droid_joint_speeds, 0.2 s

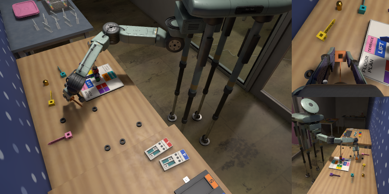R joints 13 96 -101 82 65 -94 113, 853 172 75, 42 -40 -82, -69 -72 0, 31. Torso joints 604. Base. Camera 485 965 944, -6 -65 -76, -100 9 0

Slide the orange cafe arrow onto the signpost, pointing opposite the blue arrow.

[0.21, 0.35, 0.19, 0.56, 0.21, 0.06, -0.34, 0.81, -0.002, 0.000, 0.000, 0.00]
